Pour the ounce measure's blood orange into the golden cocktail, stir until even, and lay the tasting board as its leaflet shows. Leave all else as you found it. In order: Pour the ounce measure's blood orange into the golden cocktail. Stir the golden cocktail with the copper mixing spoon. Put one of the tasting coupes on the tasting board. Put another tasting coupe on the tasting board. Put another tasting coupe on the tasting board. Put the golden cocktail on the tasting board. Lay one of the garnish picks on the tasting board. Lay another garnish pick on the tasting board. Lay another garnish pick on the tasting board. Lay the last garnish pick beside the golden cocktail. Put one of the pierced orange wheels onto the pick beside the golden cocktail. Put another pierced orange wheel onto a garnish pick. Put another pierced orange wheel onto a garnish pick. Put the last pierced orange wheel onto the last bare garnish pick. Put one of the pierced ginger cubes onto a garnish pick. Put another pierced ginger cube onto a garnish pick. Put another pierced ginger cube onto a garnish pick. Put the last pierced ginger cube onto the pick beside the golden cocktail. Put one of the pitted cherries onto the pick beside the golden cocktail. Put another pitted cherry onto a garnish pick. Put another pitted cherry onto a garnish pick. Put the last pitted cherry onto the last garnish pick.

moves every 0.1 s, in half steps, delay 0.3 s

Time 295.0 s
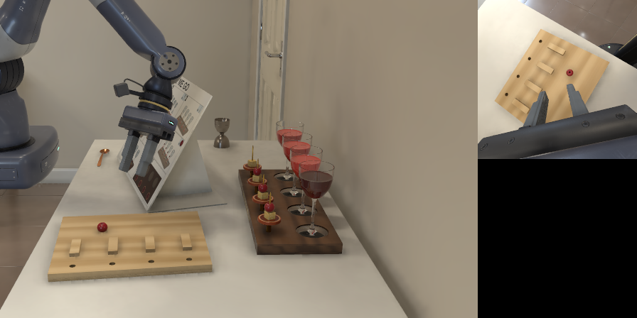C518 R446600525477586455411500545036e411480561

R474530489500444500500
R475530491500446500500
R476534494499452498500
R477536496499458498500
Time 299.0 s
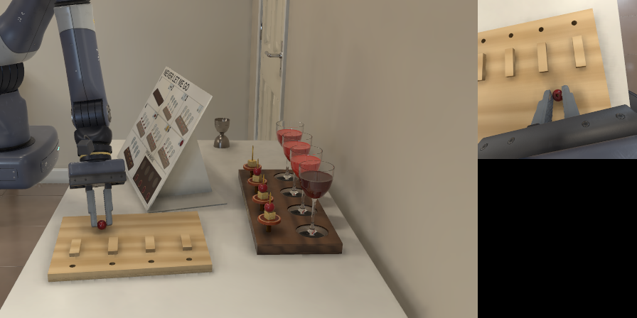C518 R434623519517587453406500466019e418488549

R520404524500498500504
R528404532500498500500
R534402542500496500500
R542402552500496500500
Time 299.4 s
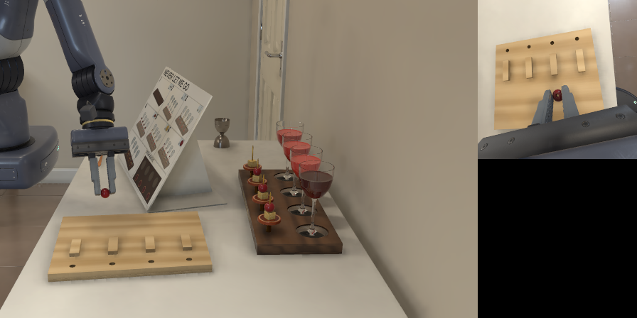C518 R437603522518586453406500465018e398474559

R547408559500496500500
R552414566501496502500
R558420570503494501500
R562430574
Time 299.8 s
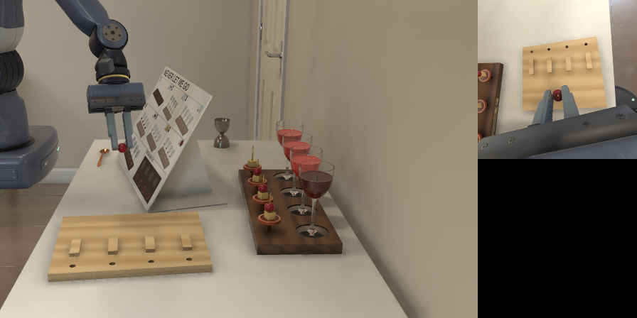C518 R446582532519586453407500462018e381467569

R565436577500496500500
R568442580500496500500
R569450582500496500500
R571460586500496500500
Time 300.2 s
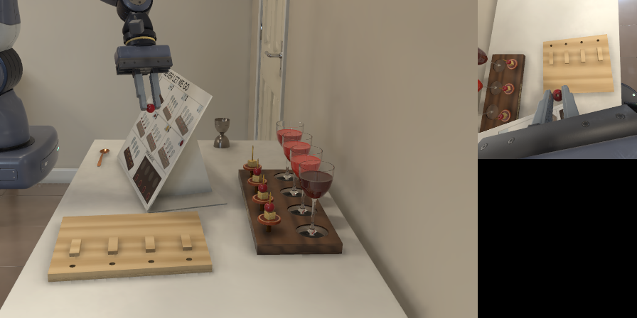C518 R459566549520587454409500459018e379467573

R574468589500494500500
R574480589
R574492589502496499500
R575506591501494497500
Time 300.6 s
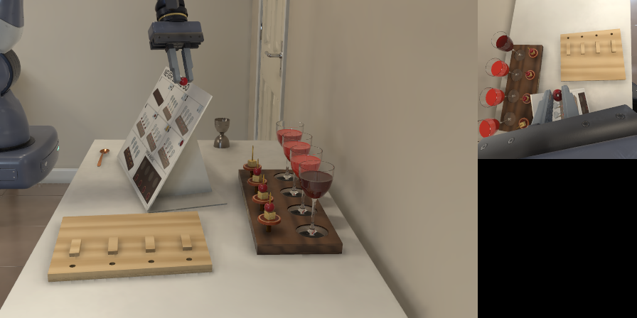C518 R475557567522587455410499456018e388469578

R574520589
R570538584500496500500
R565558577500494500500
R554576567
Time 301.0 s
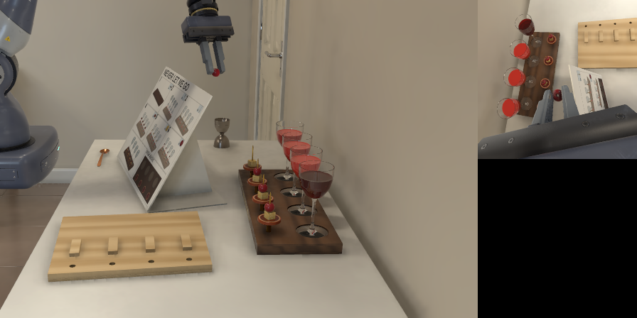C518 R492557587523586455411500453018e404476587

R546590555501496497500
R536602542502494499500
R524608529
R513600516
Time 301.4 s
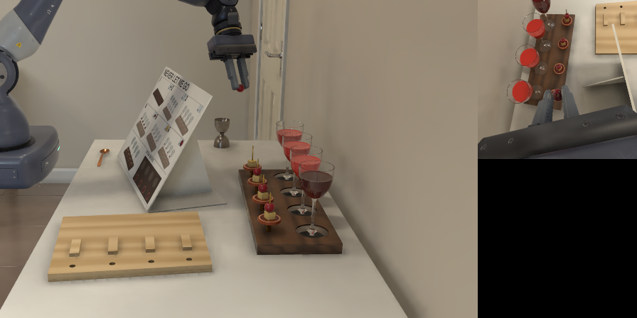C518 R504573602524586456413499451018e419489597

R507584506501498497500
R501562502
R497542499500498500500
R497522499
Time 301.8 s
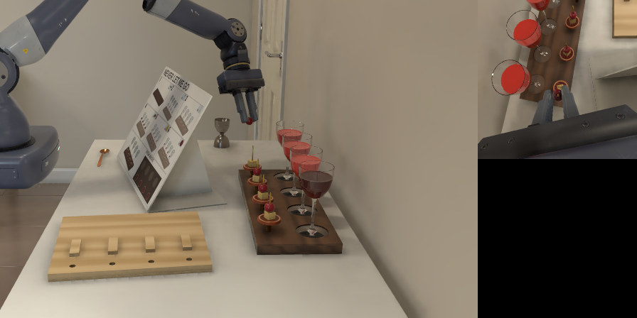C518 R509595607525587457414500449018e428500602

hold
hold
hold
hold
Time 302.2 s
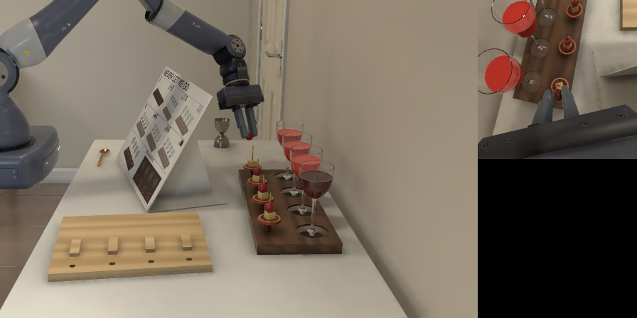C518 R509601607526586457415499448018e430503603

hold
R499496496
hold
hold
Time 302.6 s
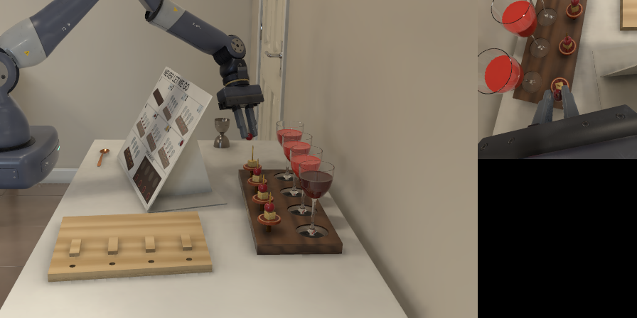C518 R509601607526587457415499448018e430503603

R498498494
R505500485
R512502476
R511504478
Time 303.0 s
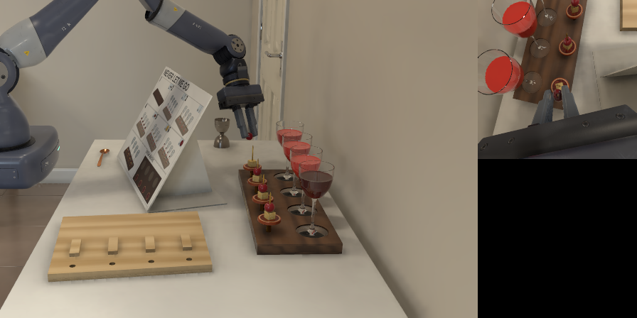C518 R509601607526587457415499448018e430503603

R507502486
R502502493
R499506496
R497512499
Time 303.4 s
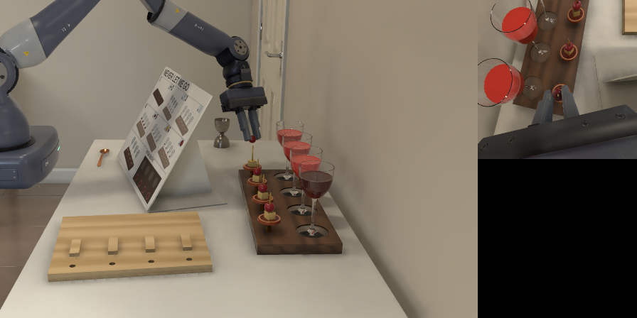C518 R511602603526587457415499448018e431504601

R497512499
R497508499
hold
hold
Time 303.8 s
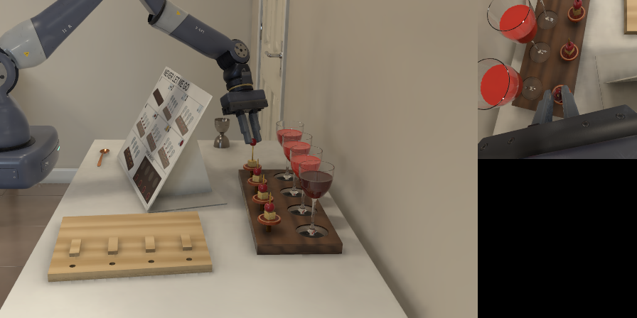C518 R511604603526587457414499448018e432505601

hold
R499508498
R499518496
R499530496
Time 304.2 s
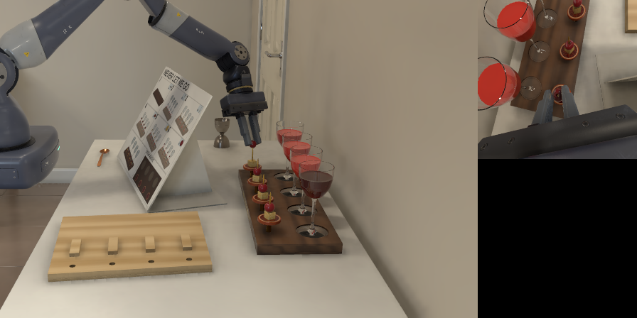C518 R511604603526587457415499448018e432505601

R497536499
R497532499
R497520499
R497508499
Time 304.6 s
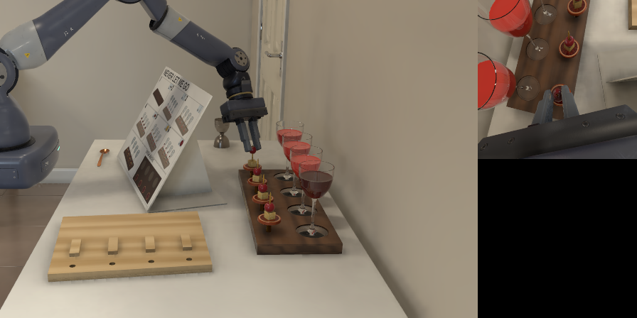C518 R511611603525587457414499448018e434509602

hold
hold
R499500496500500500532
R499498496
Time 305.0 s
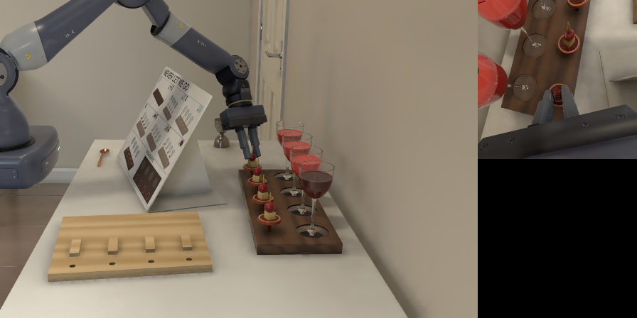C518 R511613603526586457415500448018e435510602

R497488499
R497470499
R497442497
R497416493
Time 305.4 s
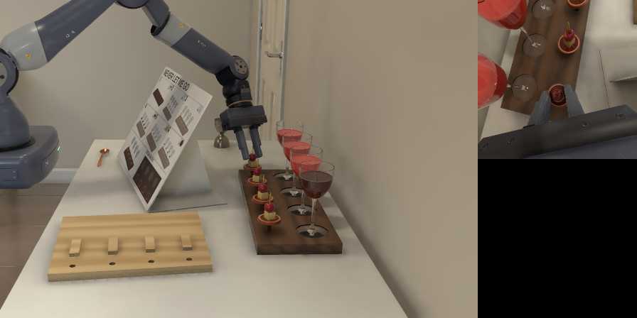C518 R511613603526586457415499448036e435510602

R494396490
R494388490
R493384488
R492386486
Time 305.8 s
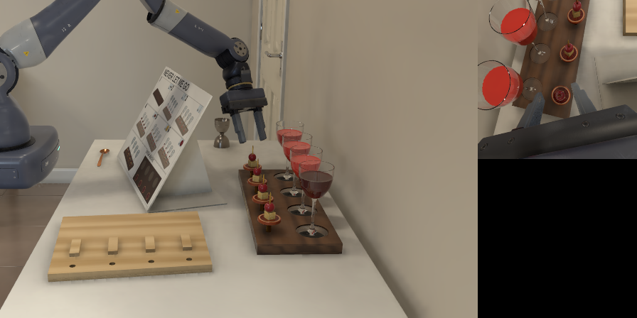C518 R511596602526586457415500448050e429501600

R490390487
R492394486
R492412486
R494434490
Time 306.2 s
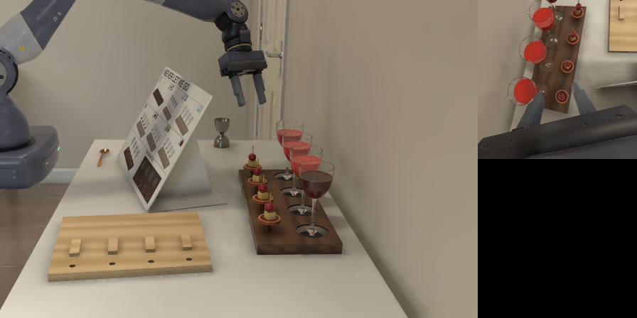C518 R509572599526587457415500448050e421490595

R495460493
R496478495
R497492497
hold
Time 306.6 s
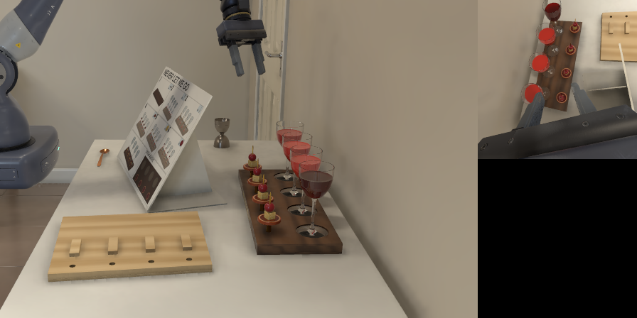C518 R508557598526587457415500448050e416486593

hold
hold
hold
hold
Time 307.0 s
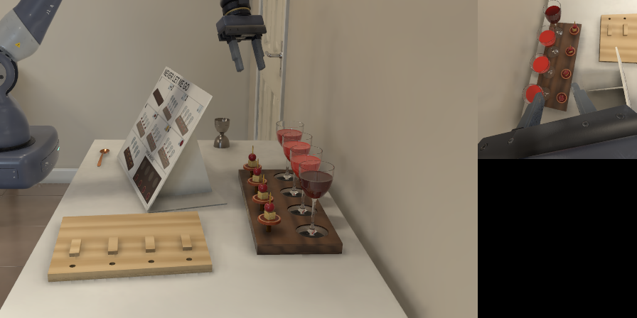C518 R508556597526586457414499448050e416486593

hold
hold
hold
hold
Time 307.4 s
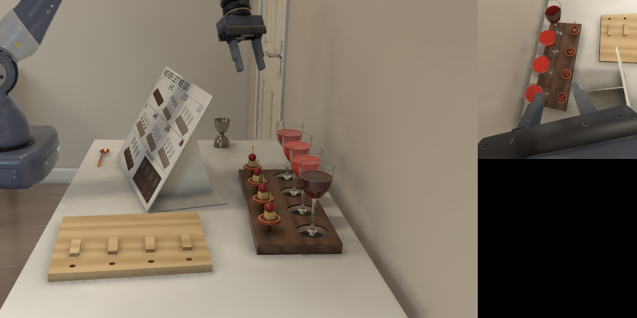C518 R508556597526586457414499448050e416486593

hold
hold
hold
hold
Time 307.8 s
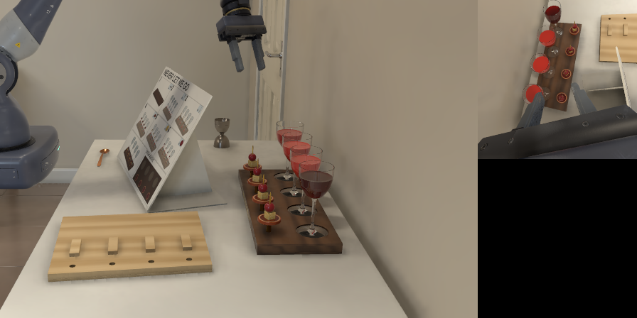C518 R508556597526586457414499448050e416486593

hold
hold
hold
hold
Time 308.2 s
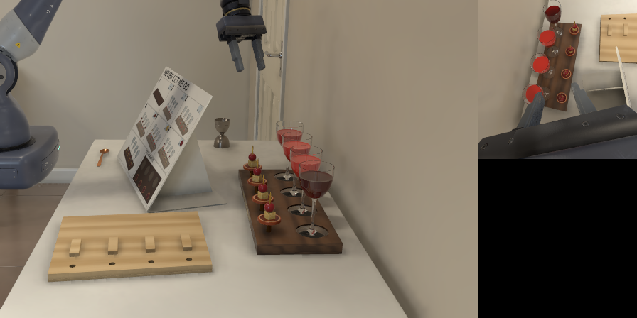C518 R508556597526586457414499448050e416486593

hold
hold
hold
hold
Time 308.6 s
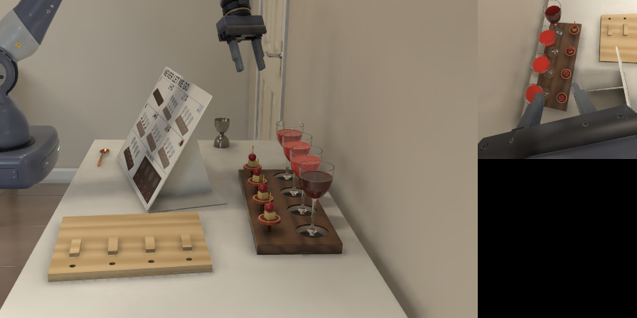C518 R508556597526586457414499448050e416486593

done
